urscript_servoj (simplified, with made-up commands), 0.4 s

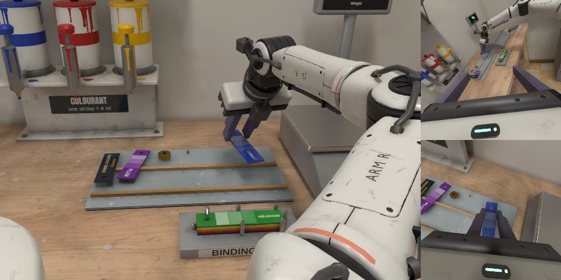R joints 106 57 -110 63 -83 52 5, 680 -492 90, 59 0 -81, -1 -100 0, 35. L joints 59 37 -21 141 -97 77 4, 362 15 279, 39 -84 -38, -91 -29 -30, 128. Torso joints 315. Camera -45 -192 458, 85 -28 -44, -31 -95 1
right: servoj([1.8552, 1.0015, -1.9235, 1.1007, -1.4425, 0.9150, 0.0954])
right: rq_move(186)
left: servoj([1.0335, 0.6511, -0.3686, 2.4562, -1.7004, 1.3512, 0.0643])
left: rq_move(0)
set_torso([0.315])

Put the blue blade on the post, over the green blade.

right: servoj([1.8716, 1.1368, -1.8352, 1.2196, -1.2987, 1.0070, -0.2629])
right: rq_move(205)
left: servoj([1.0339, 0.6512, -0.3689, 2.4567, -1.7010, 1.3518, 0.0653])
